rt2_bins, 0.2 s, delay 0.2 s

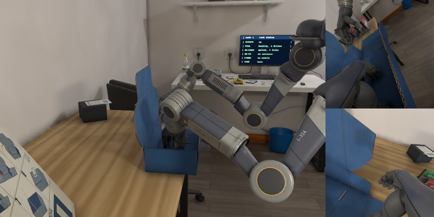R 578 -225 864, -2 42 -91, 100 6 1, 75, tips 15 2 125, 21 92 125, 4 92 125, -12 92 122, -28 93 107. L 502 34 817, 1 0 -100, -19 98 0, 67, tips 15 -7 125, 21 -88 125, 4 -90 125, -12 -93 122, -28 -93 107. Base. Camera 391 929 1238, 17 -95 -27, -98 -17 -1

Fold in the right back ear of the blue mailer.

0 108 135 128 126 128 140 57 128 128 128 128 128 128 128 128 128 128 128 128 128 128 128 128 128 128 128 128 128 62 128 128 128 128 128 128 128 128 128 128 128 128 128 128 128 128 128 128
